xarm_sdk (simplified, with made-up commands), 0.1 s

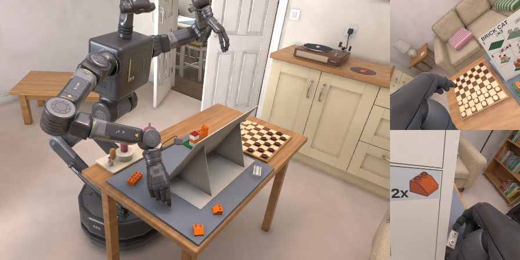R 482 -414 33, 20 14 -97, 56 -83 0, 26, tips 15 19 124, 15 76 125, 6 44 75, -10 40 66, -21 39 60. L 379 244 427, 0 0 -100, -99 17 0, 96, tips 15 12 123, 21 -106 124, 4 -106 125, -13 -107 122, -28 -104 102. Base. Camera 832 -1169 785, -30 82 -49, 92 38 8
right.set_servo_cartesian([481.6, -413.6, 32.8, 179.9, -14.2, 34.2])
right.set_gripper_position(229)
right.move_thumb(15.4, 18.7, 124.4)
right.move_index(15.4, 75.6, 125.2)
right.move_middle(6.2, 43.6, 74.7)
right.move_ring(-9.7, 40.5, 66.0)
right.move_little(-21.2, 38.9, 59.6)
left.set_servo_cartesian([379.0, 243.9, 427.0, -179.8, 0.0, -99.9])
left.set_gripper_position(850)
left.move_thumb(15.1, 12.0, 123.1)
left.move_index(21.1, -105.7, 124.2)
left.move_middle(4.0, -106.2, 125.3)
left.move_ring(-12.5, -106.9, 121.5)
left.move_little(-28.1, -104.4, 102.2)
base.move(0.0, 0.0, 0.0)

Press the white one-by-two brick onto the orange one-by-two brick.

right.set_servo_cartesian([481.8, -413.6, 33.0, 179.9, -14.2, 34.2])
right.set_gripper_position(172)
right.move_thumb(15.4, 23.9, 124.4)
right.move_index(15.4, 70.6, 125.2)
right.move_middle(6.2, 43.7, 74.7)
right.move_ring(-9.6, 40.5, 66.6)
right.move_little(-20.6, 38.9, 59.2)
left.set_servo_cartesian([379.2, 243.8, 426.9, -179.8, 0.0, -99.9])
